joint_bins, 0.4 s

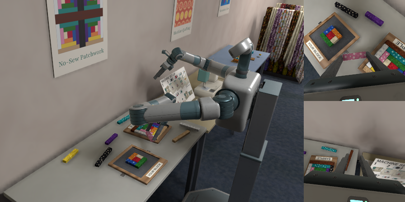R joints 77 43 -60 114 -123 97 60, 695 -238 313, 57 0 -82, -1 -100 0, 45. L joints 79 32 -99 129 -119 105 150, 495 187 100, 25 32 -91, 79 -61 0, 96. Torso joints 744. Base. Camera -167 1520 1106, 40 -79 -46, -87 -48 7

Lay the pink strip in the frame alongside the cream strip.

128 128 128 128 128 128 128 89 124 148 134 123 139 132 160 180 128 128 128 128
